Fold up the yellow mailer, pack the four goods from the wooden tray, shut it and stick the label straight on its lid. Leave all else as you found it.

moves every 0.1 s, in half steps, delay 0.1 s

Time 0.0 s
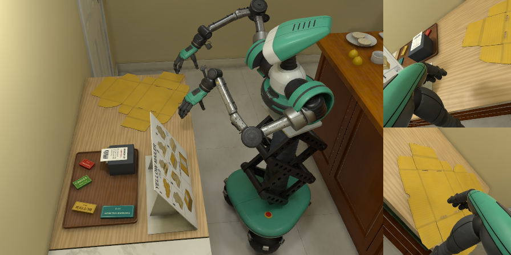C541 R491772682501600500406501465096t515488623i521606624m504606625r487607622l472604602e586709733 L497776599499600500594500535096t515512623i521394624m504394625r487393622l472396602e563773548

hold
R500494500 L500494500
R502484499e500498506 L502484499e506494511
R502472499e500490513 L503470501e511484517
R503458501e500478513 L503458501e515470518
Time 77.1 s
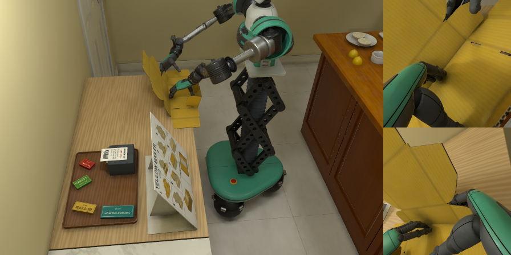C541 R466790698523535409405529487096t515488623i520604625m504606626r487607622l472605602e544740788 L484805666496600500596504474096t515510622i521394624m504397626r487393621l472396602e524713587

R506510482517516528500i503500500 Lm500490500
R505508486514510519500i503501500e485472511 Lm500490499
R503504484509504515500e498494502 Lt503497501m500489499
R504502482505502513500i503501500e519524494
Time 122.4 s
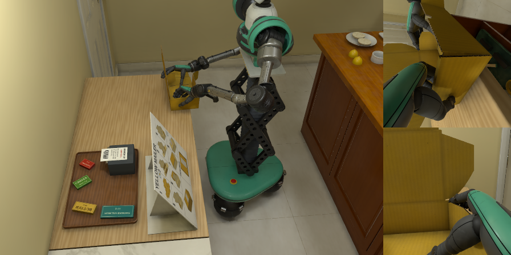C541 R469799693451558435415453522096t519486623i520600626m504606626r487607622l472605602e588769753 L481798641435576490516500401013t518461621i521432625m504434624r488433622l472430609e568733564

Lt502471484m500508498r500503500l500503500
Lt502472485i500514496m500506499r500503500l500503500
Rt474497494 Lt502472484m500506499r500503500l500503500
Lt502470483i500515495m500507498r500503500l500503500
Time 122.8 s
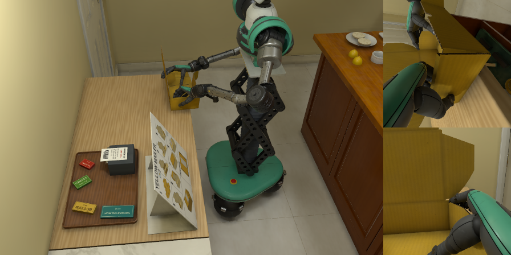C541 R469799693451559435414453522096t518487623i520598626m504606626r487607622l472605602e588768753 L481798640435576490516500401004t518457621i520439624m504438623r488437622l472435609e568732563

Rt474497494 Lt502469482i500516494m500508497r500503499l500503500
Ri502494502 L495492508r500507497
Rt473498494 L495490508i499516494l500502500
L497490508r500505498
L497488508
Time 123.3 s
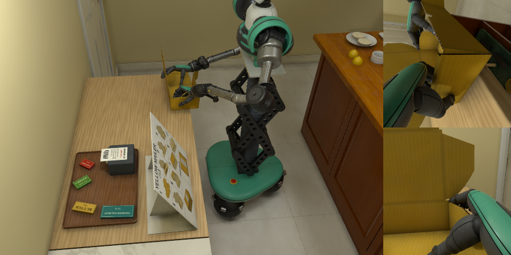C541 R469799693451558435414453523096t519486623i520600626m504606626r487607622l472605602e588769753 L481797641435576490515500401004t518458621i521440624m504439623r487439622l472438609e568732563

hold
Ri502493501 L495490508
Ri502494501
Ri503495501
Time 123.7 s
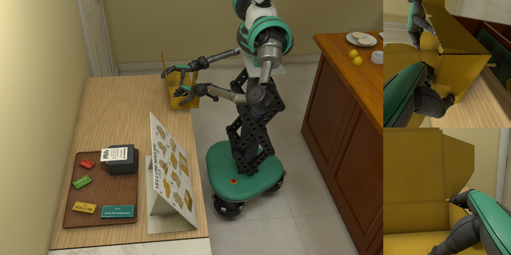C541 R469799693451558435414454523096t519486623i520599626m504606626r487607622l472605602e588769753 L481797641435576490515499401004t518458622i521440624m504439623r487439622l472438609e568732563

L495492506
Rt472498493 Lt501468481m501508497l501502500
L495494506502500502500t499474487i499512496m501506498r501503499
L495498506502500504500t498479490i500509497m500505498l501501500
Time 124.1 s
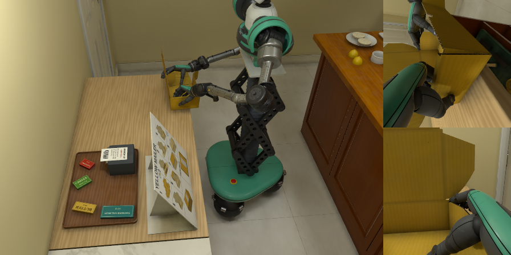C541 R469799693451559435414454523096t519487623i521599626m504606626r487607622l472605602e588768753 L481797641435576490515499401004t518458622i521440624m504439624r487439622l472439609e568732563

Ri502494501 L495502506t497482492i500507498m500504499r501502499
Rt473497493 L495506506502500504500t497485493i500505498m500503498
Rt476496494 L495506506500500504500t496486494i500504499m500503499r500501500
Rt477496494i502494502 L497510506500500504500t497487495i500503499m500502499
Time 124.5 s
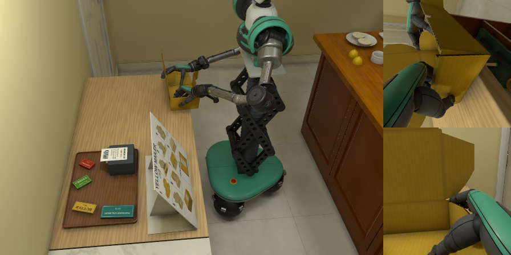C541 R469799692451559435414454523096t518487623i521599626m504606626r487607622l472605602e588769753 L481798641433574490515500401005t517459622i521439624m504439624r488439621l473439609e569733564

Rt478495494i502494502 L495512506500500504500t497488495
Rt478495494i502492502 L493514505502500504500t499488495i500502499l500501500
Rt479495495 L494516503t500488496
Rt480494495 L496518504500500502500t502488496
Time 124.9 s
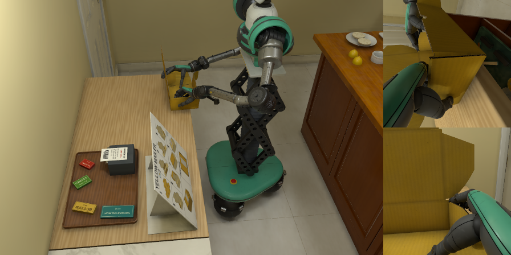C541 R469799693451559436414454523096t519487623i521599626m504606626r487607622l472605602e588769753 L481799641431572490515500401006t513460622i521440624m504439623r488439622l473439609e570735564

Rt479495495 L496520504498500504500t503487495i500501500
L496518504t505486494
L498520504500500502500t505487495r500502499
L498524504t506487495
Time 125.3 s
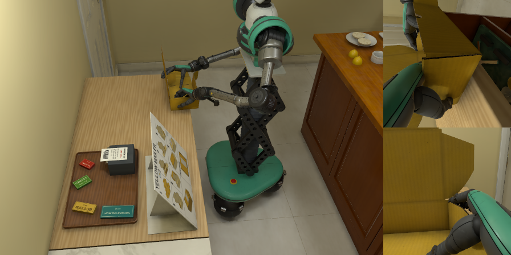C541 R469799693451559436415453522096t520487623i521598626m504606626r487607622l472605602e588769753 L481801641430570489515500401006t512460622i521440624m504440623r488439622l473440609e571736565

Rt477496495 L498528504500500504500t505488496i499505498m500500501
L498532502497502506500t505488496
L498534500i500504499
hold
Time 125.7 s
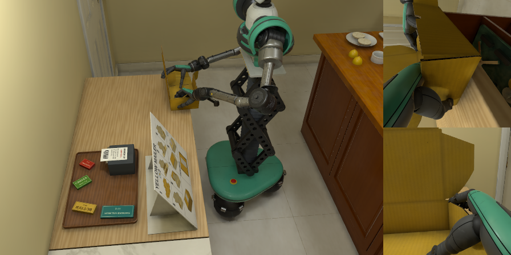C541 R469799693451559436415453522096t520487623i521598626m504606626r487607622l472605602e588769753 L481801642429570490515501401007t512463623i520442623m504440624r488441621l473440609e571737566

Rt476496495
hold
Rt476497495i501493502
hold
hold
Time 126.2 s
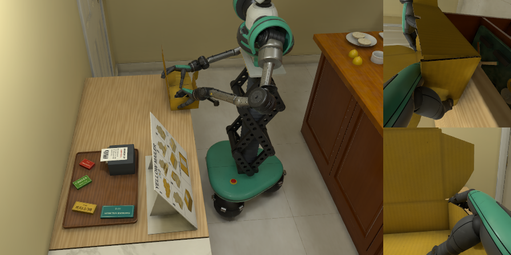C541 R469799693451559436415453522096t519487623i521599626m504606626r487607622l472605602e588769753 L481802642430571490515501401007t511463623i521443623m504440624r488441621l473440609e571737566

Rt474497494i500492501
Ri500493501
R502522504t489504500i500499500m500495500r500495500l500497502
R508506521t494505501i501503500
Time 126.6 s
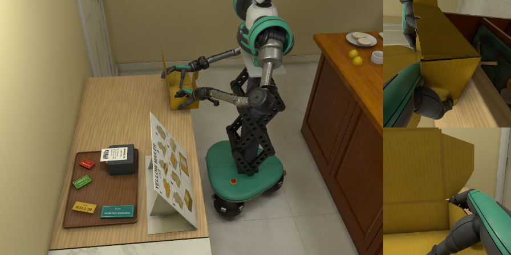C541 R469799693451558435415453522096t519488623i520598626m504606626r487607622l472605602e588769753 L481802642430571489515500401007t511463623i521443624m504440624r488441621l473440609e571737566

R515488536t495509501i501503500m500491500r500491500l500493504
R520472540t496510501m500489500r500488500l501491504 Lt505485495i500503499m500502499
R523462536t499511500m500489500r500488500l501490504
R525460532t500510500i500502500m500489500r500488500l500491503 Lr500501500
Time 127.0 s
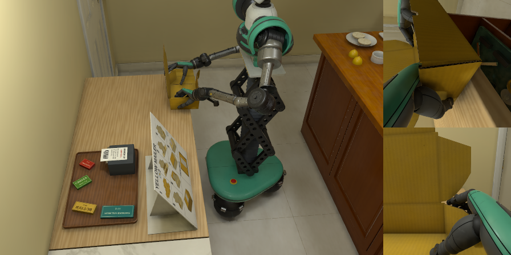C541 R473796699450560437415451521087t515497625i521602626m504596626r488597622l472597606e592766758 L481802642430571490515500401006t512461623i521442624m504440624r488440621l473440609e571737566

R527464535504500504500t500509499m500488499r500488500l500491502
R532472539509500509500t500510500m500488500r500488500l500488501 Ll500501500
R538478548517502516500t500510500m500488500r500488500l500487500
R541484552522502520500t500511500i500501500m500488500r500488500l500489500
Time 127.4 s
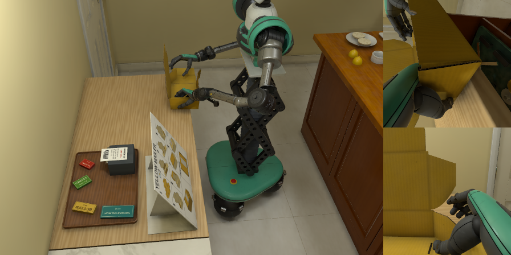C541 R479788707448560439417447520068t515509624i521603625m504582625r488581622l473584609e600761765 L481802642430570490515500401006t512461623i521441624m504440624r488439621l473440609e571737566

R543488554526502523500t500509500m500488500r500488500l500488500
R545490554526502523500t500509500m500488500r500488500l500488500
R548494549526502523500t500502500m500495500r500495500l500495500
R551504535524502520500t500503500m500495500r500495500l500495500
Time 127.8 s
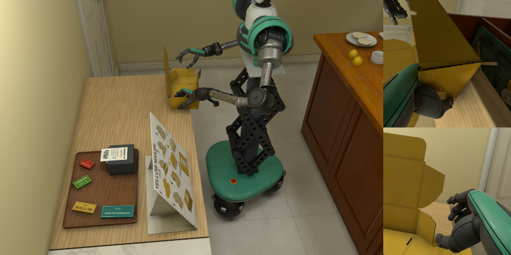C541 R488784719437560451427432510050t515521625i521604625m504567625r488566622l472568609e613754765 L481802643430570490514500401006t512461623i521441624m504440624r488439621l473440609e571737566

R555516517521502516500t500503500m500495500r500495500l500495500
R560526502519502514500t500504500
R563532494519502512500t500505500m500494500r500494500l500494500
R563534490517502512500t500505500m500495500r500494500l500495500e540476435
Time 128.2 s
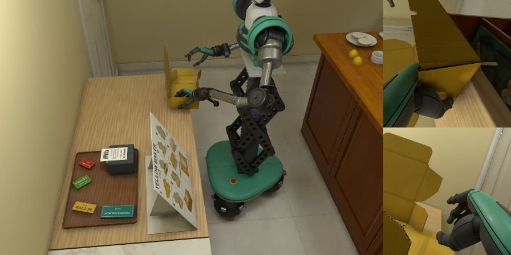C541 R500787725429558461437422499043t515525625i521604625m504560626r488560622l472562609e625748756 L481802643430570490514500401006t512461623i521441624m504440624r488439621l473440609e571737566

R559534487517502512500t500505500m500495500r500494500l500494500e531478445
R552536483519502512500t500505500m500494500r500495500l501494500e521482466
R536538475523500510500t500505500m500495500e509492485
R515540463527500511500t500505500e495508489
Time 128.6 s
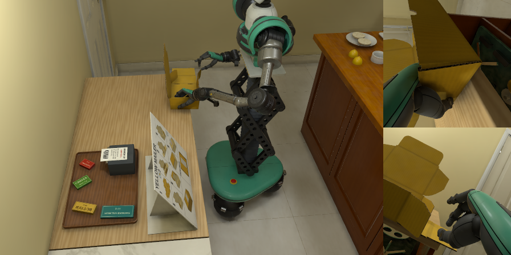C541 R513794723422556471444418490034t515530625i521604625m504554626r487553622l472555609e633743744 L481802643429570490514500401006t512461623i521441624m504440624r488439621l473440609e571738566

R498542454531500513500t500505500e485520489
R493544449533500513500t500505500e479526488 L497524492
R494536457527500509500t500505500e483522492
R496520476t500505500
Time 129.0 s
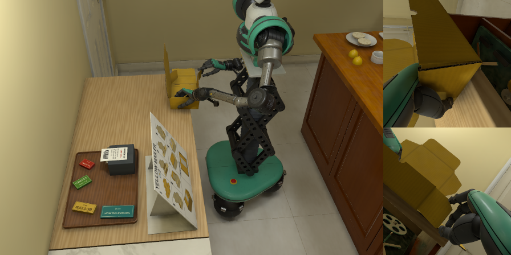C541 R515802715417553483452417472026t515536625i520605625m504551626r488551622l473553609e630746741 L481802643429570490514500401006t512461623i521442624m504440624r488439621l473440609e571738566

Rt501504498i502497501m500499499r500521500l499517500
Rt501509496i501493502m500497498r500519500l500520500
R496502498502500500500t501514495i500490503m500496498l500516500
Rt501512496i500492502
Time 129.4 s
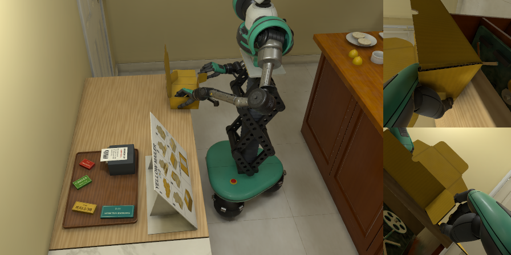C541 R515805712416553486454418467019t515542623i520603625m504550625r487566622l472566610e629747741 L481802643429570490515500401006t512461623i521442624m504440624r488439622l473440609e571738566

Rt500508497
hold
Rt499501499
hold
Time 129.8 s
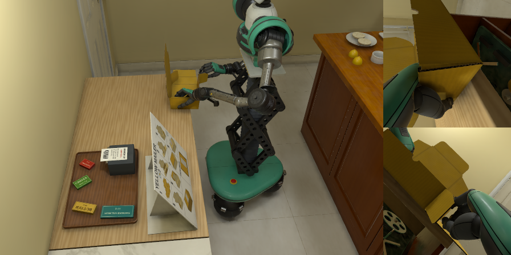C541 R515805712416553487454418467002t517553620i520591628m504548624r487570622l472572610e629748741 L481802643429570490514500401006t512461623i521442624m504440624r488439622l473439610e571738566

hold
hold
hold
hold
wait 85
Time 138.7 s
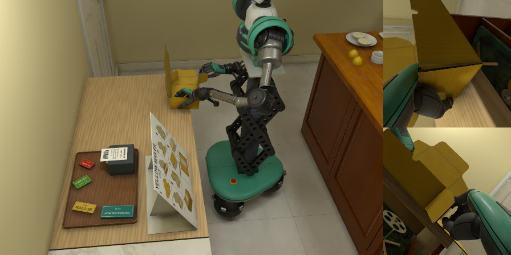C541 R515805712416553487454418467003t517553619i520593628m504547624r487570622l472572610e629748741 L481802643429570490514500401006t512461623i521442624m504440624r488439622l473439610e571738566

hold
hold
hold
hold
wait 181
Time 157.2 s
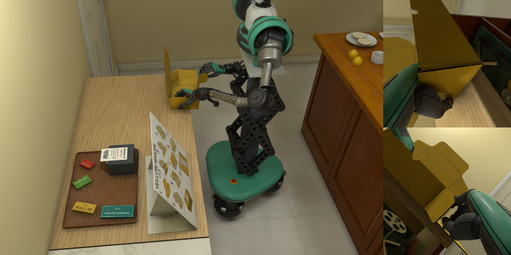C541 R515805712416553487454418467003t517553619i520593628m504547624r487570622l472572610e629748741 L481802643429570490514500401006t512461623i521442624m504440624r488439622l473439610e571738566

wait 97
R498500500t499498501m500502500
R499498506t499488502i501503499m500514500
R501498510t499489502i501502500m500511501e502496518
R503498512t499486502i501498500m500514501l500501500e502494524
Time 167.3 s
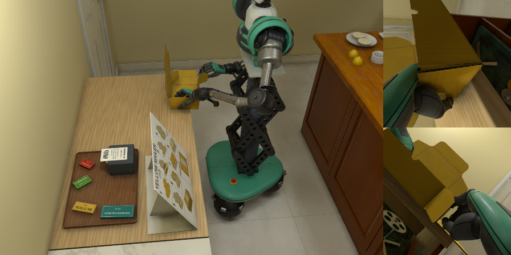C541 R515805713416553487454418467006t517550620i520593628m504551624r487570622l472572610e629747741 L481802643429570490514500401006t512461623i521442624m504440624r488439622l473439610e571738566

R502496516500498498500t499483503i500487500m500512501r500502500l500503500e501492530
R496496524501492492500t499478503i500485499m500515501r500505500l500506500e497492554
R489498531503486488500t499487502i500510497m500506500r500500499l500500499e486492583
R482500539504478482500i500511498r500498500
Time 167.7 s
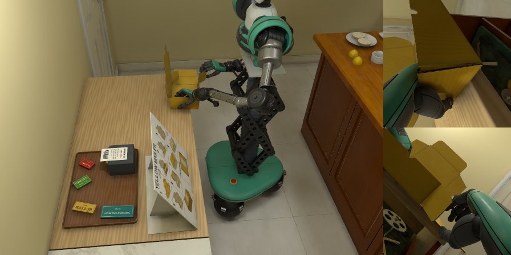C541 R516804716418555485453419465031t515530624i521582628m504569625r487572622l472575610e629746749 L481802643429570490514500401006t512461623i521442624m504440624r488439622l473439610e571738566

R476500544504474478500t500503500i500505498m500495500r500495500l500494500
R480500538504472474500t500505500i500491499r500495500l500495500
R494502526504474474500t500507500i500490499m500494500r500493500l500493500
R518508502503474472500t500511500i500488500m500490500r500489500l500489500
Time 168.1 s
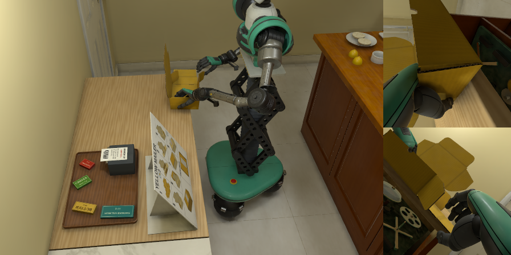C541 R513805724431567473448428454037t515526624i521588625m504568625r487569622l472570609e621742773 L481802643429570490514500401006t512461623i521442624m504440624r488439622l473439610e571738566

R534510479502478474500i500488500m500495500r500495500l500495500
R528508479502486482500t500503500i500488500m500495500r500494500l500495500e490480525
Rt500502500i500488500m500497500e511500493
Ri500489500e520510476
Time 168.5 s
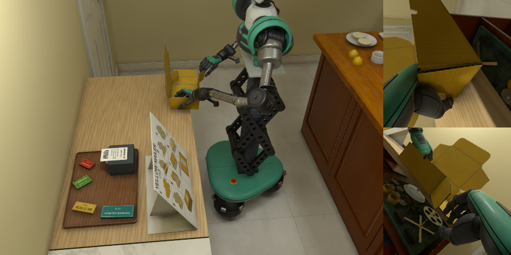C541 R519807723448578464445438445016t515536624i521573625m504560625r487560622l472562609e614735786 L481802643429570490514500401006t512461623i521442624m504440624r488439622l473439610e571738566

Ri500489500m500498500e521512472
Rt500502499i500501500e521512468
Rt500501500i500501500r500499500e521512468
R513504489501494490500t500504500i500495500m500495500r500494500l500495500
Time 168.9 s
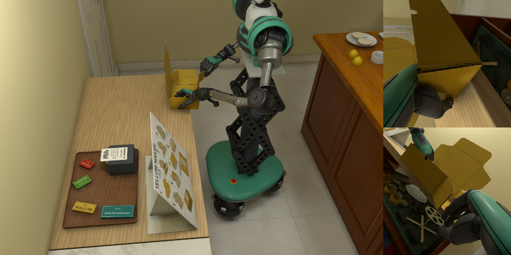C541 R519807722449578464444438444008t515537624i521562625m504557625r487558622l472560609e619737781 L481802643429570490514500401006t512461623i521442624m504440624r488439622l473439610e571738566

R537510473502484478500i500495500e478476542
R550514462503478472500t500504500i500495500m500495500r500495500l501495500e458466564
R550514458503478470500t500504500i500495500m500497500l501496500
R543510450507486472500i500495500m500498500
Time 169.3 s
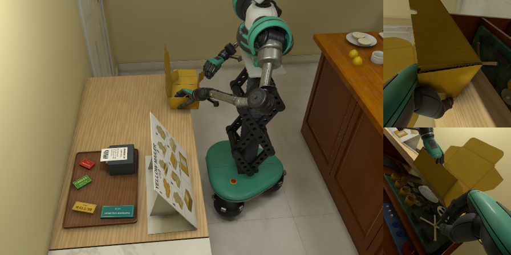C541 R526809718462584461443446438000t515540624i521559625m504553625r487552622l472555609e615734786 L481802643429570490514500401006t512461623i521442624m504440624r488439622l473439610e571738566

R532502439514498477500i500494500
R521494428520510480500t500500499
R513490427524518482500t500506498i500497499m500498499
R503486444521524490500t501512496i500494497m500497498
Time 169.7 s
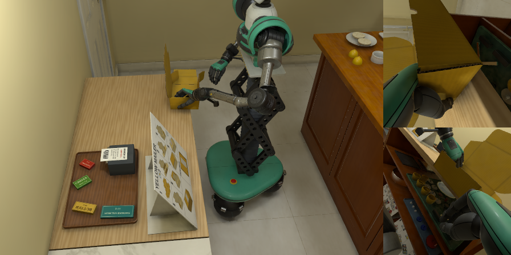C541 R535810705479592468436462433000t515542625i521554626m504551626r487551622l473553609e599731797 L481802643429570490514500401006t512461623i521442624m504440624r488439622l473439610e571738566

R493482463514526497500t501515495i500493497m500496498e509542469
R482476478510530503500i499493497e536538459
R473472487507534509500e553534451
R469472493505536513500
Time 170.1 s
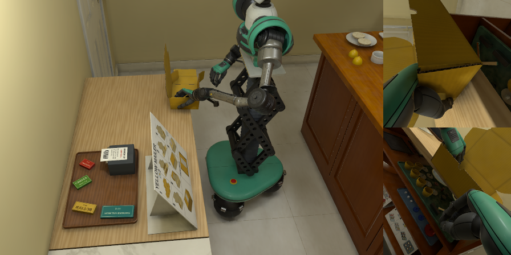C541 R534806698478596483423472443000t515546624i522554626m503550625r487551622l473553609e598740792 L481802643429570490514500401006t512461623i521442624m504440624r488439622l473439610e571738566

R468472495505534513500t502512495
R468472495505534513500
R469472493505534511500
R476482496503526508500
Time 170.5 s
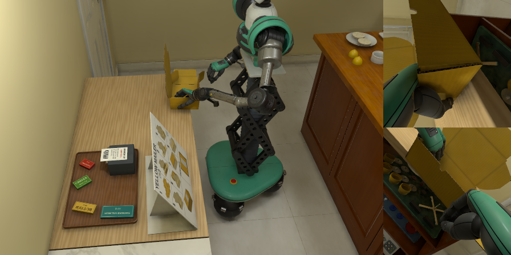C541 R527800697466594494413466463000t515546623i521554626m503550625r487551622l473553609e610746779 L481803643429570490514500401006t512461623i521442624m504440624r488439622l473439610e571738566

R486492497
hold
hold
R492500523500498502500
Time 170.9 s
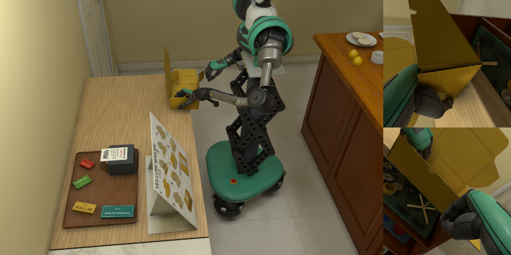C541 R524798696462593499411464473000t515546623i521554626m503550625r487551622l473553609e614749772 L481803643429570490514500401006t512461623i521442624m504440624r488439622l473439610e571738566

R486500545501498506500
R477500552501496508500
R471502550501496510500
R464502545501496512500e478482538
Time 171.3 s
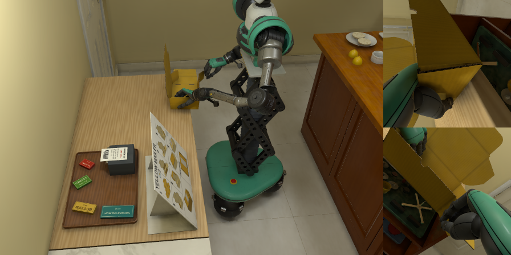C541 R522797704459591499413460471000t515546623i521554626m503550625r487551622l473553609e613745778 L481803643429570490514500401006t512461623i521442624m504440624r488439622l473439610e571738566

R458500538501494512500e475488532
R451500530499490508500e467492531
R446502521495484506500e457494534
R441502511490480501500e442494537
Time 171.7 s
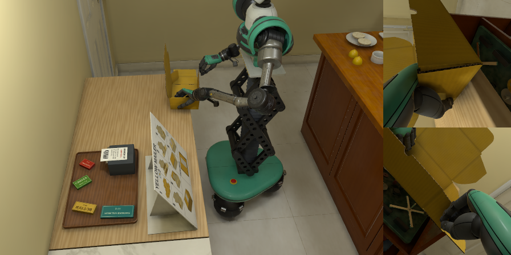C541 R513798712452588496418454467000t515546623i521554626m503550625r487551622l473553609e607742786 L481803643429570490514500401006t512461623i521442624m504440624r488439622l473439609e571738566

R442504503486478497500e432496536
R444502493483482492500e429496531
R449502485481486488500
R458498480480494482500
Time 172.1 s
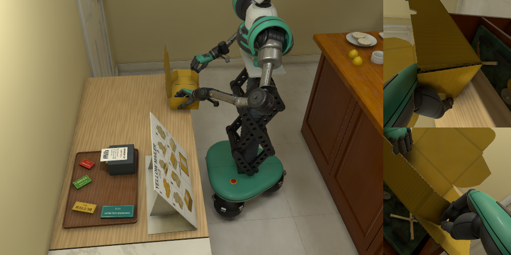C541 R502798713455587481422451460000t515546623i521554626m503550625r487551622l473553609e594741793 L481803642429570489515500401006t512461623i521442624m504440624r488439622l473440609e571738566

R466500479478502474500
R472500477479506470500
R476502476481508468500
R481502472481508468500
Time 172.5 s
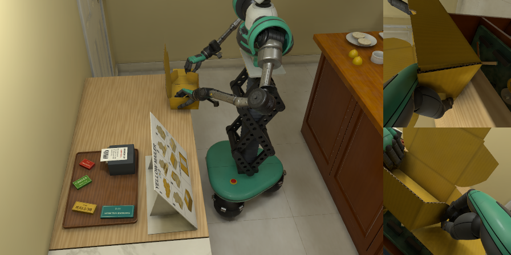C541 R495798708470590467415459466000t515546623i521554625m503550625r487551622l473553609e579741796 L481803642429570489515500401006t512461623i521442624m504440624r488439622l473440609e571738566

R483502468481508470500
R488502459485512468500
R495502449489514467500
R503502448491516467500
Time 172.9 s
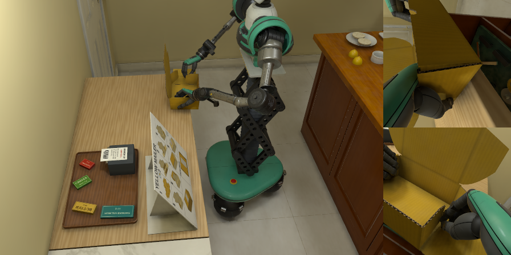C541 R493799701488590457406476477000t515546623i521554625m503550625r487551622l473553609e569743795 L481803642429570489515500401006t512461623i521442624m504440624r488439622l473440609e571738566

R510502453493516467500
R518504459495516467500
R519504468497514470500
R512502481498510480500
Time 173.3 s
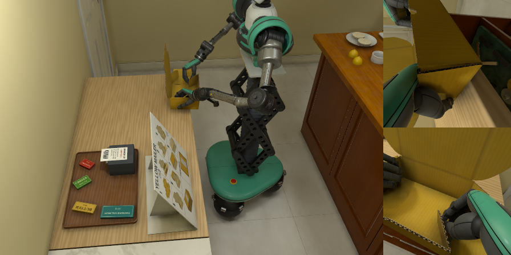C541 R496800691504588453401499490000t514546623i521554626m503550625r487551622l473553609e565750787 L481803643429570490514500401006t512461623i521442624m504440624r488439622l473440609e571738566

hold
hold
hold
R488478499e486492505 L497514492t502493498i500502500m500501500r500501500l500501500
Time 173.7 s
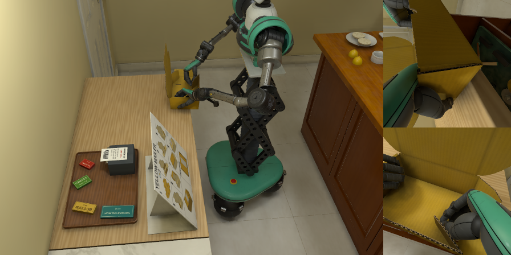C541 R498800689510587452400508494000t515546623i521554626m503550625r487551622l473553609e564752785 L481803643429570490514500401006t512461623i521442624m504440624r488439622l473439610e571738566

R478456498 L497506492t499500500i500501500m500501500r500501500l500500501
R478444500 L497502492t500501500i500499500m500499500r500499500l500499500
R484444502 L497498494t500499500i500500499m500500499r500500499l500500499
R485442509498498502500 L498496496500500502500t500500499i500499500m500499500r500499500l500499500
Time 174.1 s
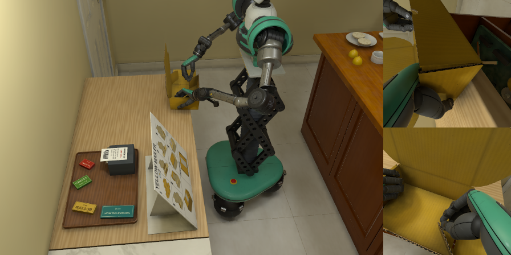C541 R494791689510587452400508494000t515546623i521554626m503550625r487551622l473553609e560751786 L480802642429570489514500401009t512463623i521441624m504439624r487438622l473439610e571737566

R480444516494498501500 L500494500501500494500t500499500i500501500
R469448535484498504500 L502490502500502482500t501507500i500494501m500494501r500494500l500494500
R459454552473496508500 L504490502499502472500t502507500i500496500m500496500r500497500l500494499
R455478570469492507500 L504490500499502466500t502513501i500490501m500491501r500492500l500490499
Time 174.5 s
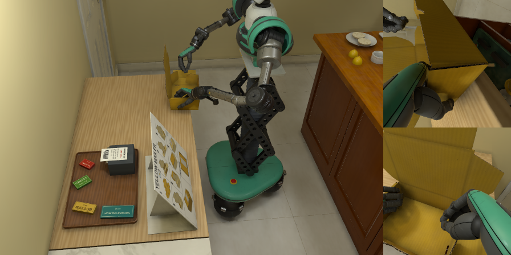C541 R489779694508583445400505492000t515546623i521554626m503550625r487551622l473553609e558745791 L481801642435575490513498401015t512466623i521438625m504436625r487435622l473435610e569735565

R459500576469490505500 L504490500499504466500t502505501i500495501m500497501r500499500l500496500e454464496
R465512569474492502500e494418542 L504492500501504470500t501508501i500491501m500493501r500494500l500493500e462472500
R470516557480494500500 L502496500500502476500t501510500i500488500m500490500r500490500l500490500
R473516552484496502500 L502496500500502480500t501516500i500484500m500484500r500485500l500487500
